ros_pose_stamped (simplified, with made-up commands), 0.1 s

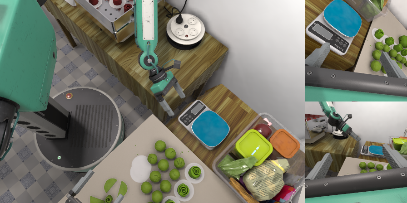R 358 -364 247, 57 82 -7, 81 -54 23, 110. L 591 -58 117, 55 -61 -57, -45 -79 42, 110. Camera 500 -357 906, 0 36 -93, 100 1 0
right_pose: {position: {x: 0.3578, y: -0.3640, z: 0.2468}, orientation: {x: -0.606, y: -0.410, z: -0.636, w: 0.245}}
right_gripper: {position: 0.1100}
left_pose: {position: {x: 0.5913, y: -0.0583, z: 0.1172}, orientation: {x: 0.876, y: -0.135, z: 0.358, w: 0.294}}
left_gripper: {position: 0.1100}

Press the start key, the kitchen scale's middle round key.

right_pose: {position: {x: 0.3578, y: -0.3639, z: 0.2468}, orientation: {x: -0.605, y: -0.411, z: -0.636, w: 0.244}}
left_pose: {position: {x: 0.5987, y: -0.0495, z: 0.1121}, orientation: {x: 0.883, y: -0.123, z: 0.371, w: 0.262}}
